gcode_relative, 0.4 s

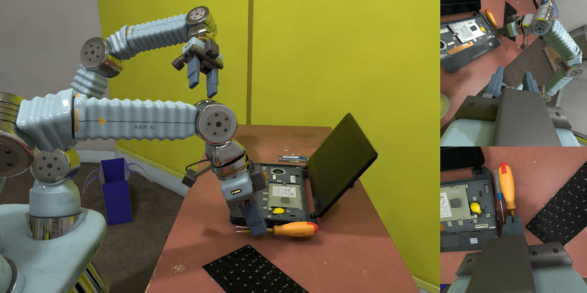R 666 -120 29, 37 2 -93, 4 -100 0, 4. L 527 126 240, 13 -80 -59, -69 -50 53, 44. Camera 666 -682 415, -11 92 -37, 99 12 -1

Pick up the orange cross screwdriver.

T1 G91 G1 X-27.2 Y15.8 Z41.5 A-1.5 B-7.6 C9.5 S0.2
